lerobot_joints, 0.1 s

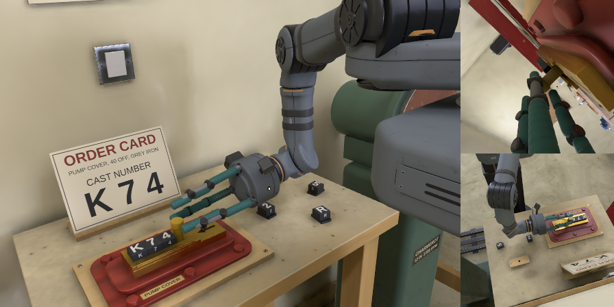R joints -36 59 96 89 37 99 -123, 460 270 955, 1 100 -10, -3 -10 -99, 38. Torso joints 908. Base. Camera -86 520 1318, 77 -51 -38, -58 -82 -6
{"j1.pos": -35.9, "j2.pos": 59.2, "j3.pos": 96.5, "j4.pos": 88.7, "j5.pos": 37.2, "j6.pos": 99.1, "j7.pos": -123.2, "grip.pos": 29, "t1.pos": 908.4, "forward.pos": 0.0, "left.pos": 0.0, "turn_left.pos": 0.0}

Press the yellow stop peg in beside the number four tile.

{"j1.pos": -34.8, "j2.pos": 59.3, "j3.pos": 96.2, "j4.pos": 88.6, "j5.pos": 35.9, "j6.pos": 99.2, "j7.pos": -123.0, "grip.pos": 29, "t1.pos": 908.3, "forward.pos": 0.0, "left.pos": 0.1, "turn_left.pos": 0.0}
